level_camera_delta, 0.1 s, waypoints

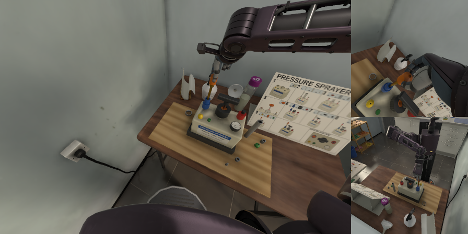R 147 273 393, -2 100 1, 25 -1 97, 20, tips 12 21 104, 20 54 105, 5 53 105, -8 36 47, -18 35 42. Base. Camera 606, 0 80 60, 100 0 0

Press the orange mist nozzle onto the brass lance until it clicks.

R500501500499500499485t501503499i499499500m500498500r500500500l500500500 B500500500
